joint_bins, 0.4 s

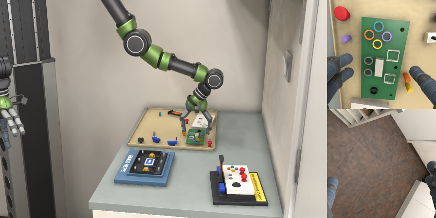R joints 0 -35 130 0 -99 0, 310 -220 1003, 58 -1 -82, 82 0 58, 126, tips 0 -75 146, 12 74 147, -12 74 147. L joints 42 26 47 0 -112 0, 411 516 880, 0 1 -100, -74 -67 -1, 83, tips 0 51 146, 12 -50 147, -12 -49 147. Torso joints 823. Base. Camera 1600 -653 1534, -73 61 -32, 64 77 0

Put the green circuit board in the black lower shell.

128 128 128 128 128 128 255 128 128 128 128 128 128 128 128 128 128 135 107 128 142 128 169 128 128 128 128 128 128 128 128 128 128 128 128 128
